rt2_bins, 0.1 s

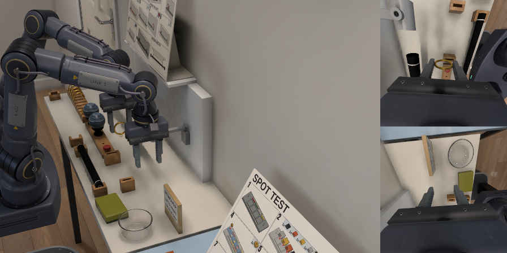R 392 -407 180, -1 0 -100, -100 -1 1, 50. L 388 -130 151, -1 1 -100, -100 -1 1, 46. Base. Camera 32 -1609 954, 33 82 -47, 92 -38 -2

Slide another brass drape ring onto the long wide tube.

0 128 128 128 128 128 128 138 137 117 128 128 128 128 162 128 128 128
